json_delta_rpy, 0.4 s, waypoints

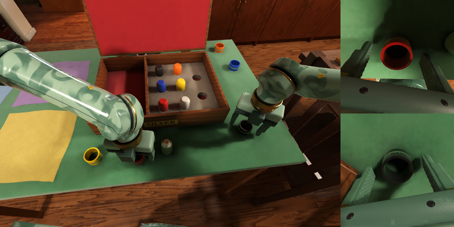R 479 -212 24, 1 0 -100, -38 -93 0, 75. L 345 121 24, 1 1 -100, 1 -100 -1, 75. Base. Head 6 54. Camera 183 7 480, 58 6 -81, 10 -100 0

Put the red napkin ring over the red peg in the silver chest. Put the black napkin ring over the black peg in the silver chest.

{"right": {"position": {"x": 0.6, "y": -0.1, "z": -0.2}, "grip": 0.59}, "left": {"position": {"x": -0.4, "y": -0.2, "z": 0.8}, "grip": 0.59}}
